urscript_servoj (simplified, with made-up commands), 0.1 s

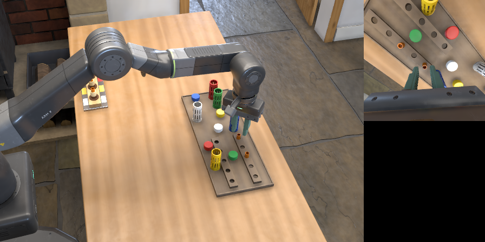R joints -2 68 28 0 83 -44, 798 -38 58, 0 0 -100, -72 69 0, 25. Torso joints 448. Base. Camera 359 -895 1040, 20 68 -71, 96 -28 0
servoj([-0.0364, 1.1927, 0.4920, 0.0004, 1.4545, -0.7709])
rq_move(197)
set_torso([0.448])
set_base([0.000, 0.000, 0.0000])

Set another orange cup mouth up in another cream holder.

servoj([-0.0364, 1.1999, 0.4993, 0.0006, 1.4397, -0.7708])
set_base([0.000, 0.000, -0.0003])
